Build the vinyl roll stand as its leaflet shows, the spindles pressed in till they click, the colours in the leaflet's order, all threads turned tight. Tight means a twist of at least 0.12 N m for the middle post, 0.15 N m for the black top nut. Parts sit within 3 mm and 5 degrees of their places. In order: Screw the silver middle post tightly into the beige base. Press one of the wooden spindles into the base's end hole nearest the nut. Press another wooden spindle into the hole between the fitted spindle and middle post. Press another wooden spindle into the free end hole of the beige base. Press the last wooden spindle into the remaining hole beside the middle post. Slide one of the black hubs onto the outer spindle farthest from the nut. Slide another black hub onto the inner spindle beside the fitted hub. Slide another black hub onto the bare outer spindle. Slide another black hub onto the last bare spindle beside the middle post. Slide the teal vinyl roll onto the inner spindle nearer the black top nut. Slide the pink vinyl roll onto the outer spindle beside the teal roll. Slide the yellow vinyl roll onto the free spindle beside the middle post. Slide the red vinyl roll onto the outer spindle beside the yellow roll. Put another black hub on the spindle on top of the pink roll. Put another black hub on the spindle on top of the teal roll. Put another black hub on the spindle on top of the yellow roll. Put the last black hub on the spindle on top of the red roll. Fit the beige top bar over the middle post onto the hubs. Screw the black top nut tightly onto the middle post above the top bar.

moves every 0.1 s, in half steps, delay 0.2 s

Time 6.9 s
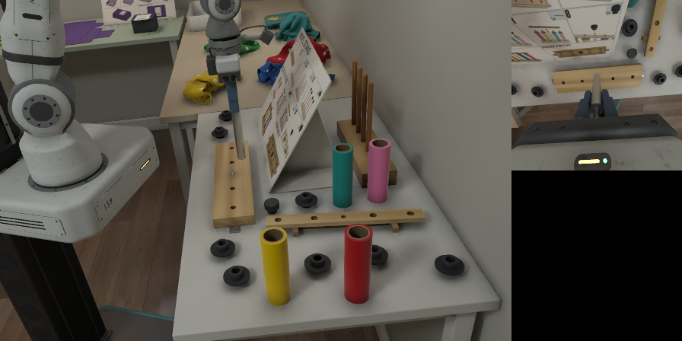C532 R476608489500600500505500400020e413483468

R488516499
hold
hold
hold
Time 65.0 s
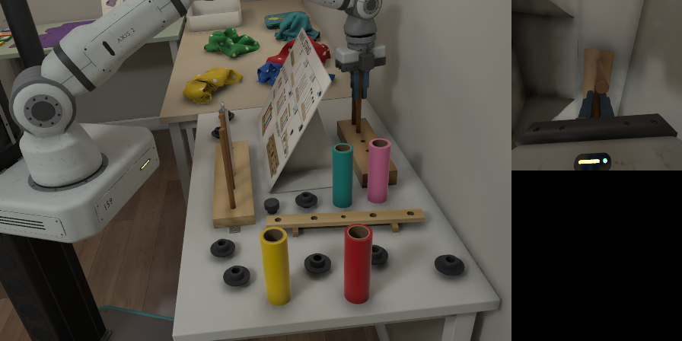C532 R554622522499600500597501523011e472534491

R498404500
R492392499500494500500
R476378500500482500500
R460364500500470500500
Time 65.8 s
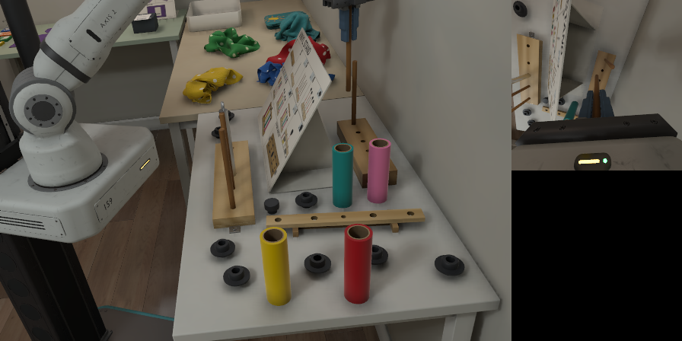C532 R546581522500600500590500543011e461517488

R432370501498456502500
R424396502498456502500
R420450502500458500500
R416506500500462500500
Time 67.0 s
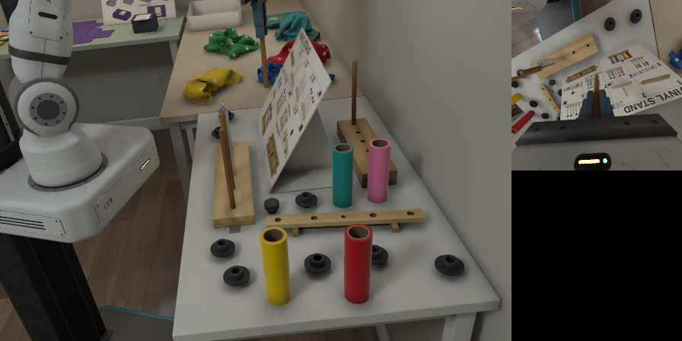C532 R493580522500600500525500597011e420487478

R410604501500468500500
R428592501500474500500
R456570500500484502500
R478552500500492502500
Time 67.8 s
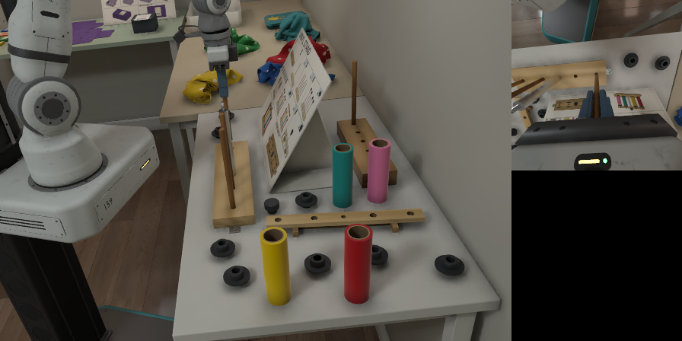C532 R469612522499600500495500600011e417487482

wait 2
R500500500
R500504500
R500510500
R500512500
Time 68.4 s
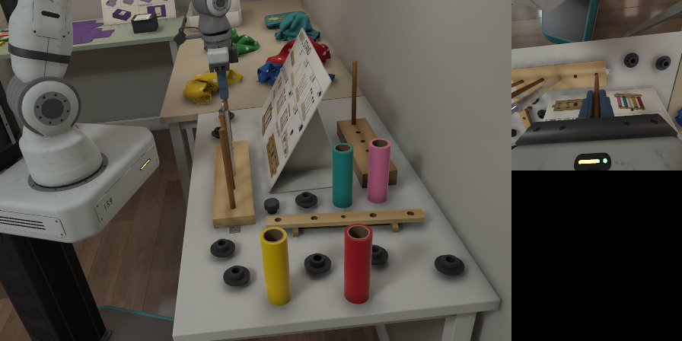C532 R469613522499600500496500600011e418487483

R500512498
R500512498
R500512498
R500512500
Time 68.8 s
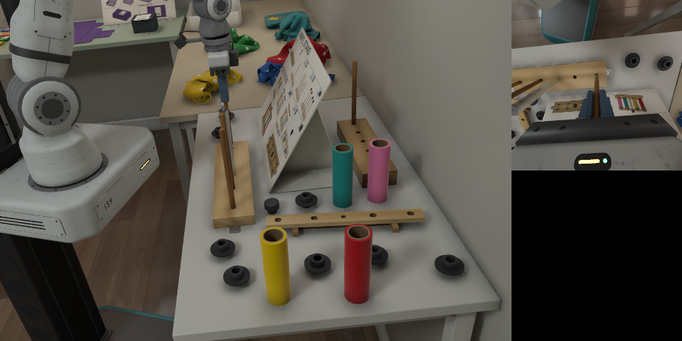C532 R469615522499600500495500600011e419488483

R500512500
R500512500
R500512500
R500512500
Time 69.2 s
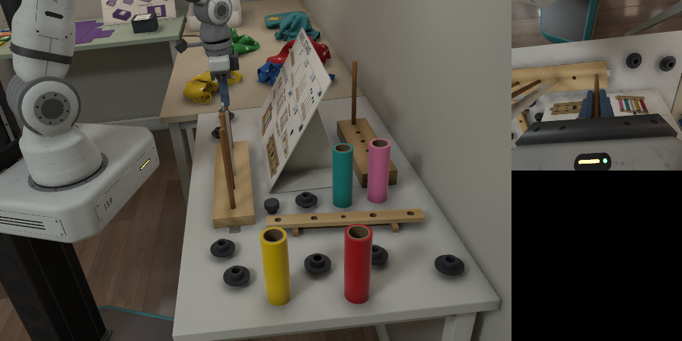C532 R469618522499600500496500600011e421489485

R498512500
R500512500
R500512500
R500512500
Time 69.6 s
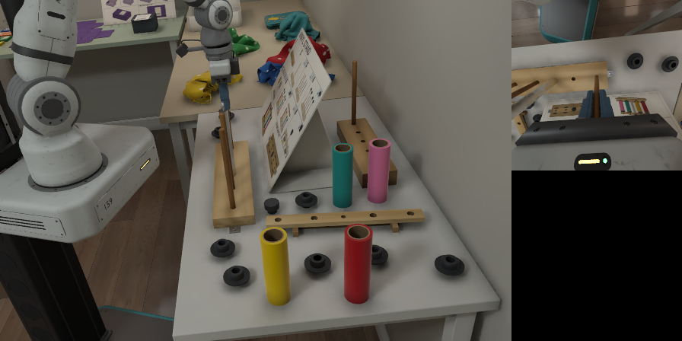C532 R469620522499600500496500600011e422490486

R500512500
R500512500
R500514500
R500520500
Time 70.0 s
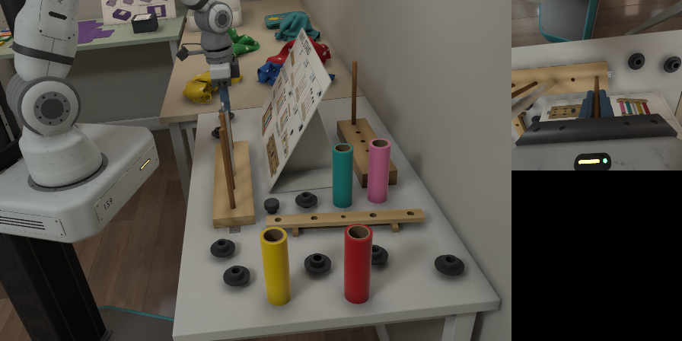C532 R469622522500600500496500600011e424490487

R500524500
R502500502
R500498500
hold
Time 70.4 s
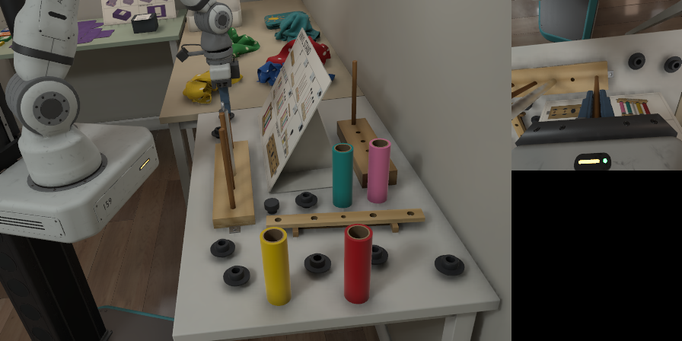C532 R469623522500600500495500600012e424491487

hold
hold
hold
R500494500
R500492500
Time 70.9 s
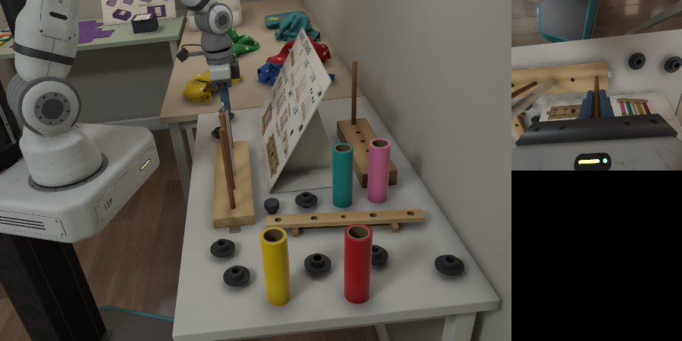C532 R469623522500600500496500600011e424491487

hold
hold
R500500500500500500500
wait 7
R500500500500500500519
hold
hold
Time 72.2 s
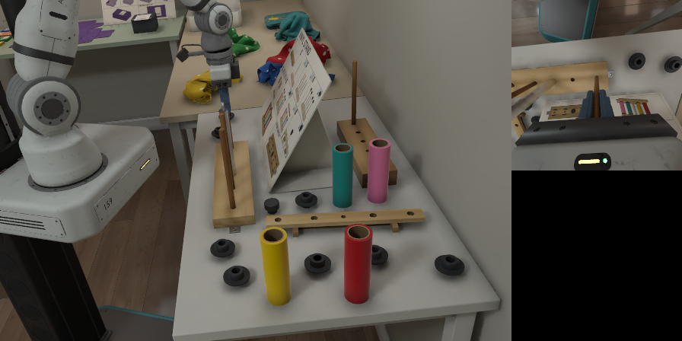C532 R469623522500600500495500600011e424490487

hold
hold
hold
R500490500
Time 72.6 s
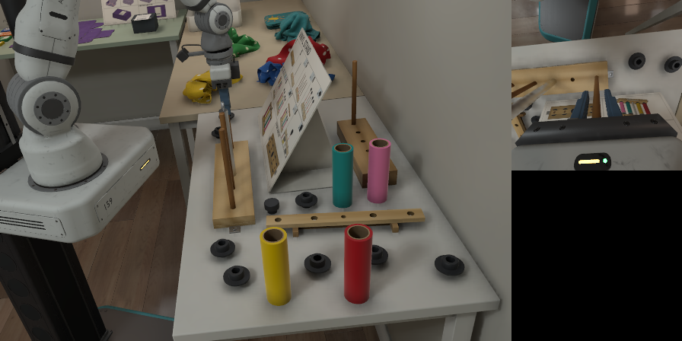C532 R469623522500600500495500600030e424491487

R500454500
R500416500
R504386500
R520378502500506500500
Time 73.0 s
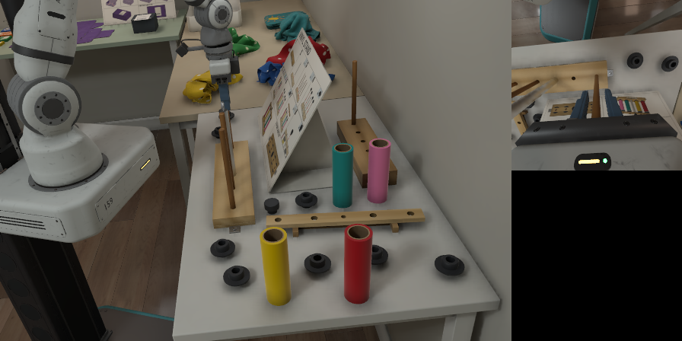C532 R470617522500600500495500600030e422489485

R559394508500516500500
R596414515500524500500
R624428518500530502500
R637430520500534500500
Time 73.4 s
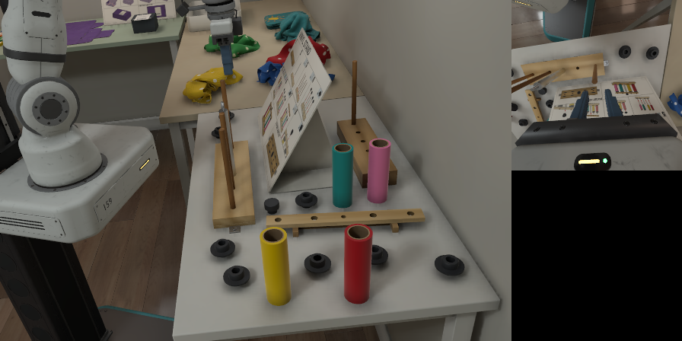C532 R477595523500600500502500600030e412485478

R643438520500536500500
R647452521500538500500
R651480523500538500500
R653508523500538498500
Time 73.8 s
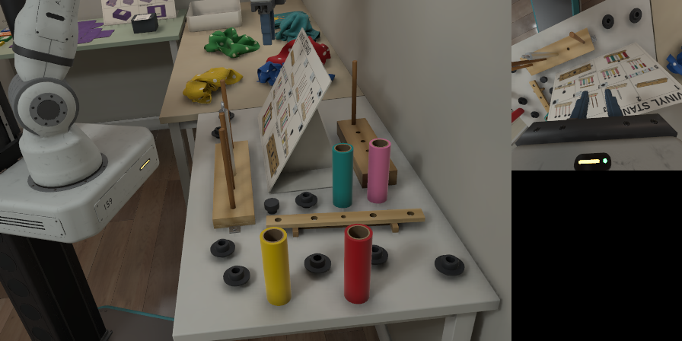C532 R504581527499600500525500597030e426490482

R647540521500536498500
R637564520500532498500
R616576517500528498500
R592572515500522498500
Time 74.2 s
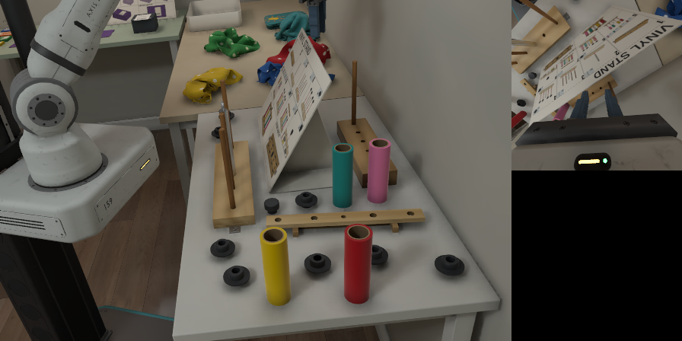C532 R533584532499600500549500587030e449506490

R563554510500516498500
R543538508500510498500
R524522504
R512512503500504500500
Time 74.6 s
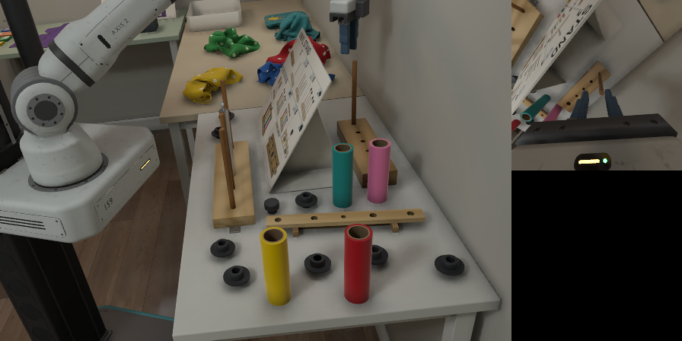C532 R550596535500600500561500580030e465527496

R506504501
hold
hold
hold
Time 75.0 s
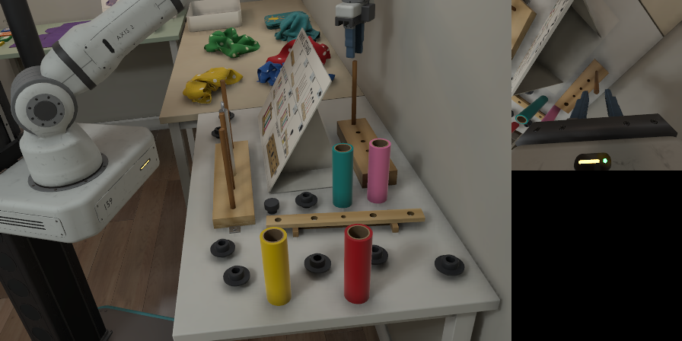C532 R553599535500600500563500578030e469533497

R500528498
R502556496
R502582496
R502586498
R500576500
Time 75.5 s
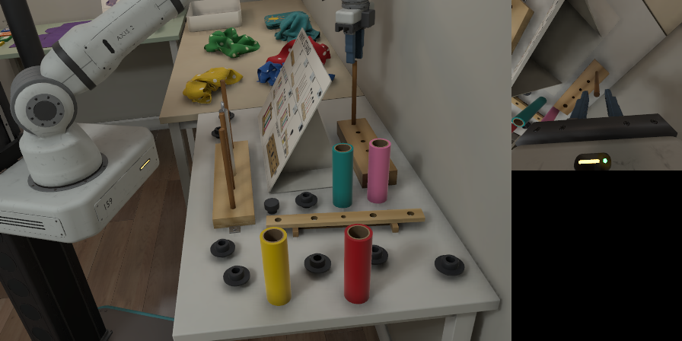C532 R553604535500600500562501578030e469534497

R500560500
R500544500
R500532500502500500470
R500518500
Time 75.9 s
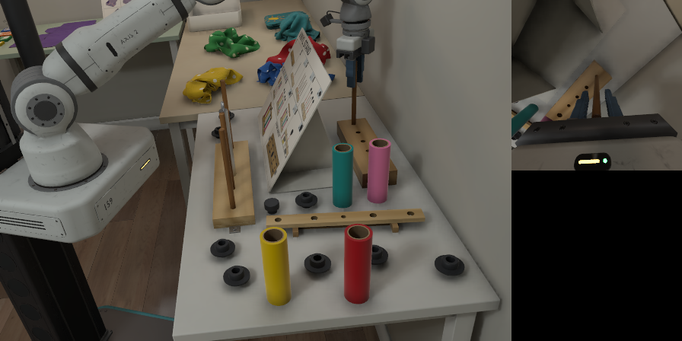C532 R553619535499600500562501578030e471538497

hold
hold
hold
hold
